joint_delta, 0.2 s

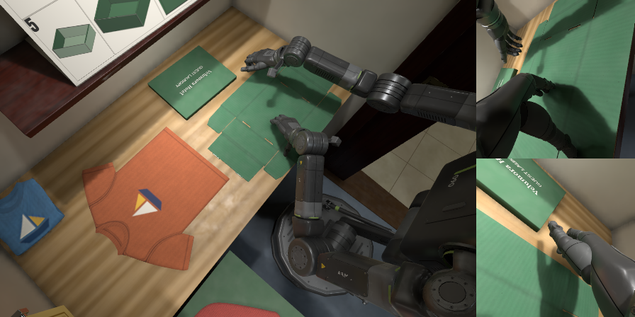R joints 54 7 -26 43 16 -55 15, 696 -186 23, 2 0 -100, 100 0 2, 0, tips 64 96 79, 23 81 105, 5 84 111, -14 78 106, -31 69 91. L joints 30 8 -49 96 14 -71 5, 466 -35 13, 15 11 -98, -71 70 -3, 96, tips 15 16 121, 21 -106 124, 3 -108 125, -13 -107 122, -28 -104 102. Torso joints 323. Base. Camera 368 413 857, 19 -31 -93, -76 -64 6

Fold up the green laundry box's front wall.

R501500500499500500500500t500500500i500500500m500499501r500501500l500501500 L482509494525493486508500t501500500i500502501m502505502r500500500l500499500
